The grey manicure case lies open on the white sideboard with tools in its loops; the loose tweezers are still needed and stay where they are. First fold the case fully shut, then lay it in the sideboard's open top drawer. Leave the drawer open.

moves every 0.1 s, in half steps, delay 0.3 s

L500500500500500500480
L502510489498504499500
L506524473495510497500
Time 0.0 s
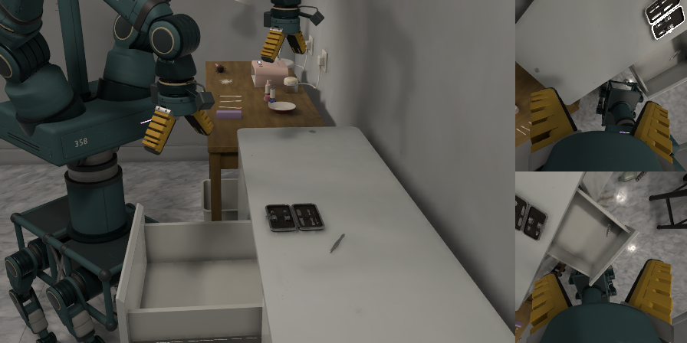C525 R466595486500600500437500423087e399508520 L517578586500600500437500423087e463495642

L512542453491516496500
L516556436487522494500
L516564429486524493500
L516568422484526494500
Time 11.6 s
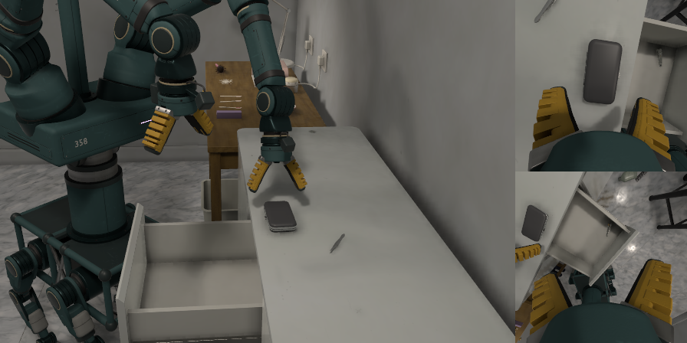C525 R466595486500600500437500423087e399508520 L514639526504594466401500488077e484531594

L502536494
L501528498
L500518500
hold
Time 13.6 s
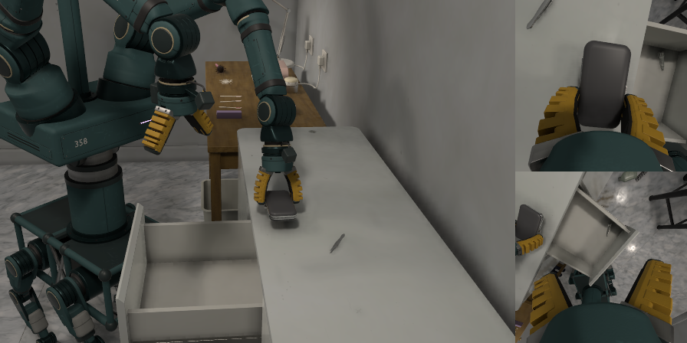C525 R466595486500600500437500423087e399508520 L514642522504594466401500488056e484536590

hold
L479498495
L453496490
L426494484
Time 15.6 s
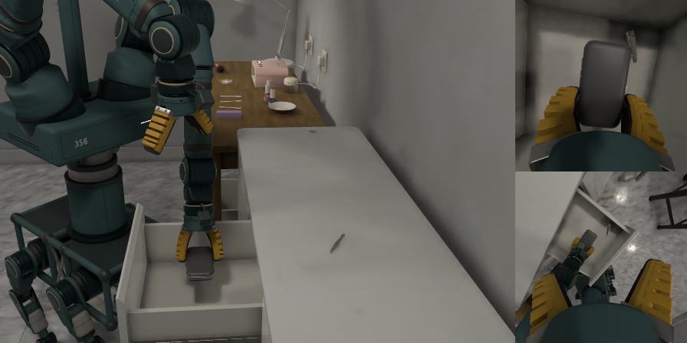C525 R466595486500600500437500423087e399508520 L470679512503594466400500491056e463553563

L500552500
L500534500
L500524500
L500512500
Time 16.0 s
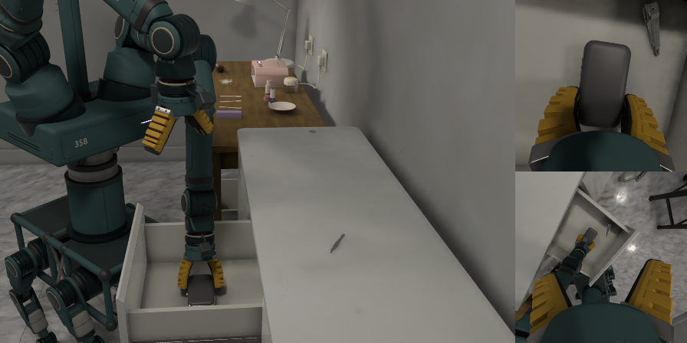C525 R466595486500600500437500423087e399508520 L470697513503594466400500491056e463572561

hold
hold
L500502500500500500515
hold
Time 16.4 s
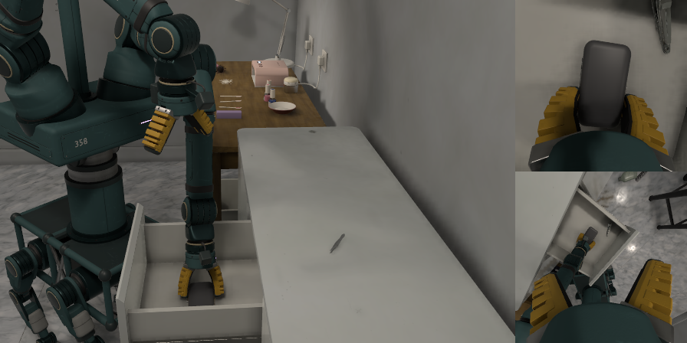C525 R466595486500600500437500423087e399508520 L470701512503594466400500491056e463577561

hold
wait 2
L500502500
L500496500
L500478500
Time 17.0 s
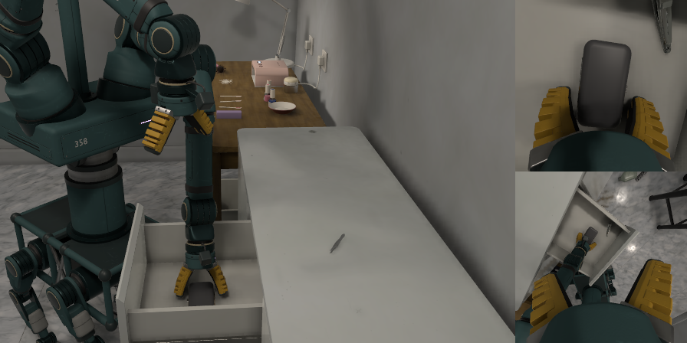C525 R466595486500600500437500423087e399508520 L470702513503594466400500491073e463577561

L500458500
L499444502
L499432504
L498420506
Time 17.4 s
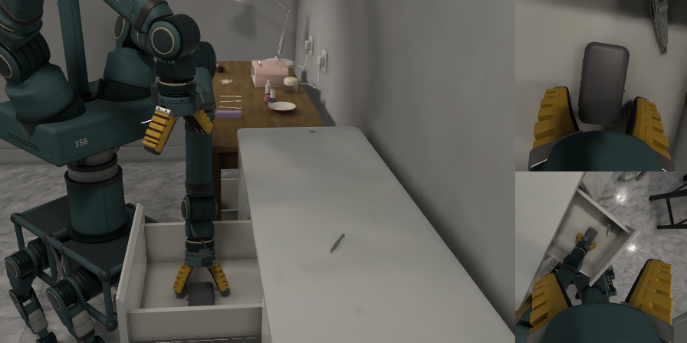C525 R466595486500600500437500423087e399508520 L470699513503594466400500491074e463576561

L497406508
L497402508
L497402508
L496404509
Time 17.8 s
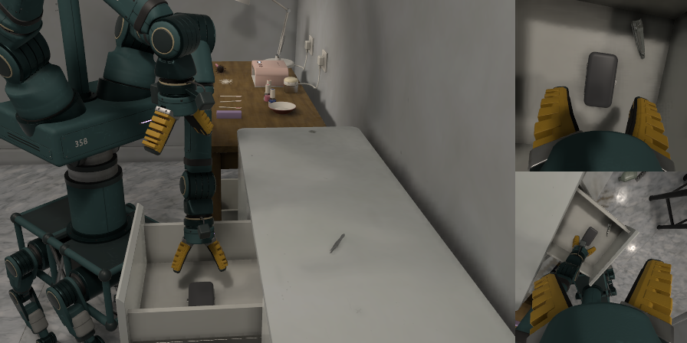C525 R466595486500600500437500423087e399508520 L470682514503594466400500491074e463561561

L496402509
L497404508
L497416505
L497436505
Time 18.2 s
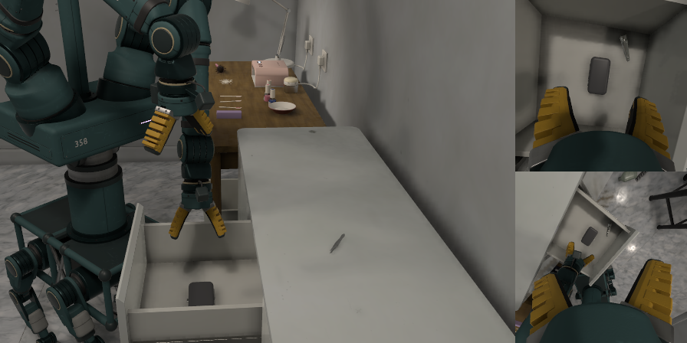C525 R466595486500600500437500423087e399508520 L469661516503594466400500491074e461541566

L498456503
L499478502
hold
hold
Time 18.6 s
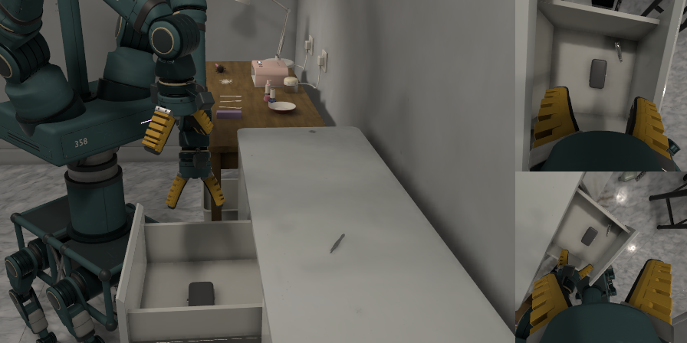C525 R466595486500600500437500423087e399508520 L468644517503594466400500491074e458525574

hold
hold
hold
hold
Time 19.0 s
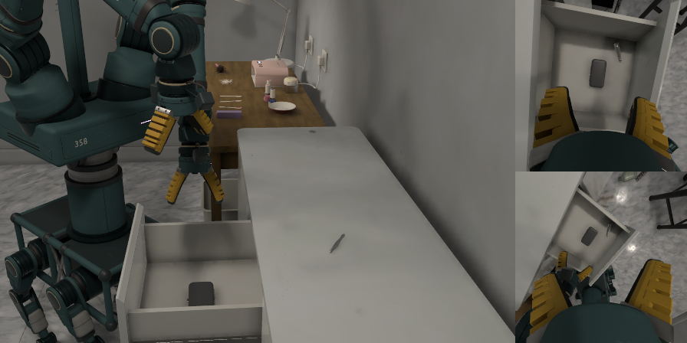C525 R466595486500600500437500423087e399508520 L468642517503594466400500491074e457523575

hold
hold
hold
hold
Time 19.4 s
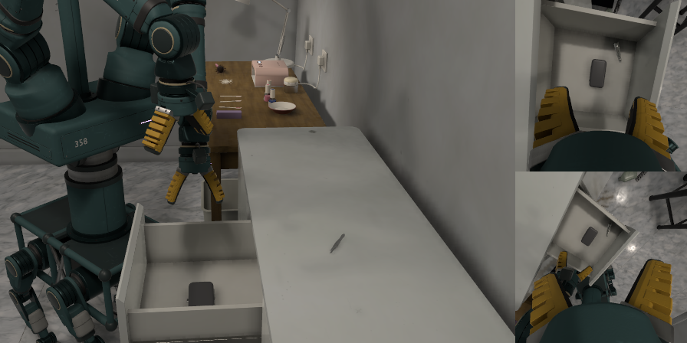C525 R466595486500600500437500423087e399508520 L468642517503594466400500491074e457523575

hold
hold
hold
hold
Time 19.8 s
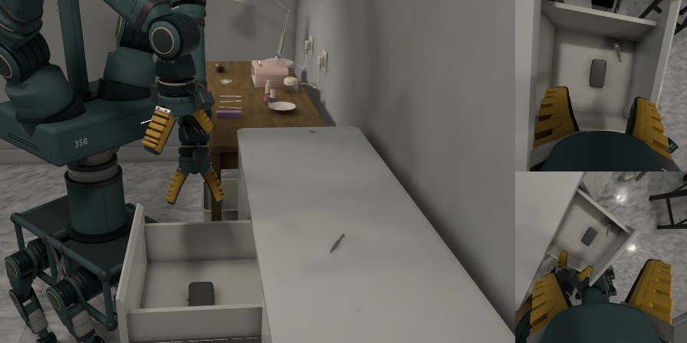C525 R466595486500600500437500423087e399508520 L468642517503594466400500491074e457523575

done
